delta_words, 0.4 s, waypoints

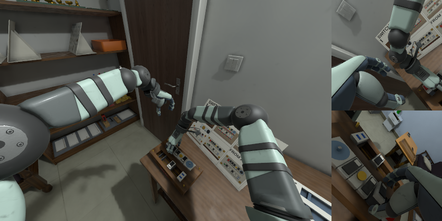R 53 558 393, 0 100 3, -74 2 -67, 54, tips 13 6 105, 20 73 105, 5 73 105, -8 34 55. L -3 298 409, 0 100 0, -76 1 -65, 54, tips 12 -6 105, 20 -73 105, 5 -72 106, -8 -34 55. Base. Camera 1413, 0 59 81, 100 0 0

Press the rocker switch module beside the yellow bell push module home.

R right 19 up 18 away 17 tipaway 1 cw 1 tipright 4 open 1t500500500i500500500m500501500r500500499 L right 0 close 1t500499500i500500500m500500500r500500500 B500500500
